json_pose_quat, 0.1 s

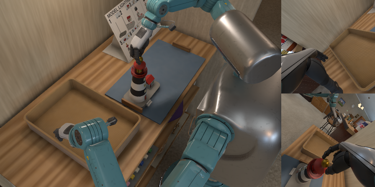R 480 -24 278, -2 -1 -100, 26 97 -1, 8, tips -2 31 125, 32 63 126, 6 44 70. L 443 422 247, 0 0 -100, -100 0 0, 96, tips 15 12 123, 21 -106 124, 4 -106 125. Base. Camera 85 647 975, 32 -56 -77, -84 -53 4
{"right": {"position": [0.480, -0.024, 0.278], "rotation": [0.009, -0.130, -0.991, 0.006], "gripper": 0.008, "thumb": [-0.002, 0.031, 0.125], "index": [0.032, 0.063, 0.126], "middle": [0.006, 0.044, 0.070]}, "left": {"position": [0.443, 0.422, 0.247], "rotation": [0.000, -0.707, 0.707, 0.000], "gripper": 0.096, "thumb": [0.015, 0.012, 0.123], "index": [0.021, -0.106, 0.124], "middle": [0.004, -0.106, 0.125]}, "base": [0.000, 0.000, 0.000]}

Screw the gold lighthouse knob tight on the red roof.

{"right": {"position": [0.481, -0.024, 0.278], "gripper": 0.000, "thumb": [0.004, 0.041, 0.124], "index": [0.027, 0.054, 0.124], "middle": [0.006, 0.044, 0.069]}}
